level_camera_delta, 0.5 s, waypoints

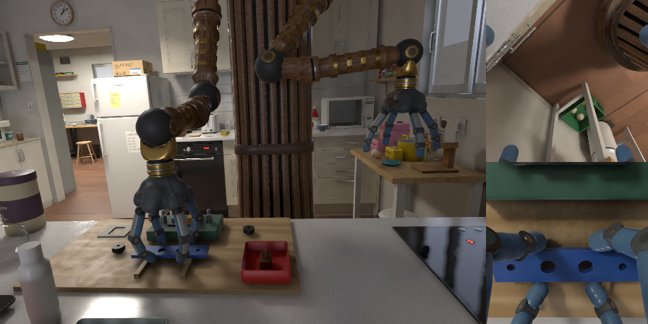R -188 341 629, 0 100 1, 64 0 -77, 71, tips 0 -45 179, 46 0 179, 0 46 179, -47 0 179. L 501 187 935, 0 100 0, -100 0 3, 195, tips 0 110 179, 110 0 179, 0 -110 179, -110 0 179. Camera 1231, -1 22 97, 100 5 0

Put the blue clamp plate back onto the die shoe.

R500505501500499500479t500506498i492500498m501491497r508500498 L500500500500500500500
